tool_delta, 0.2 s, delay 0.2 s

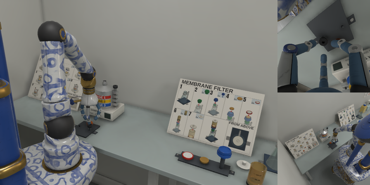R -227 650 1154, 0 100 0, 0 0 100, 42, tips 0 -29 146, 25 15 146, -25 15 146. Base. Camera 724, 2 39 92, 100 -4 0

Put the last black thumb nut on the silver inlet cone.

R502497509500500489501t500500500i501500500m499500500 B500500500
